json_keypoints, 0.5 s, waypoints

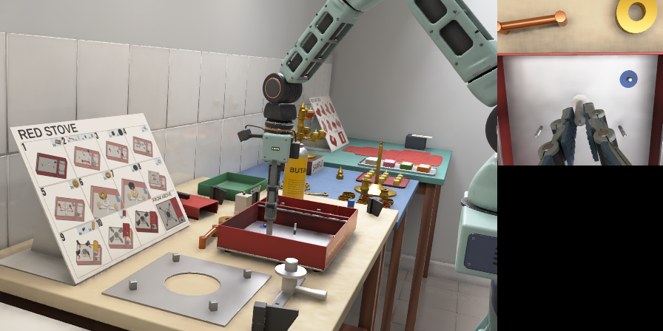R 501 -102 900, 0 0 -100, 26 -96 0, 13. Base. Camera 118 1029 1236, 36 -91 -19, -92 -38 8
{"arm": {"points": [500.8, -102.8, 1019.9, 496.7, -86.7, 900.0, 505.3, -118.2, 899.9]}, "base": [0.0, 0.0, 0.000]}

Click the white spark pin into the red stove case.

{"arm": {"points": [500.2, -102.7, 1009.1, 497.9, -92.7, 889.1, 503.2, -112.0, 889.0]}, "base": [0.0, -0.2, 0.000]}
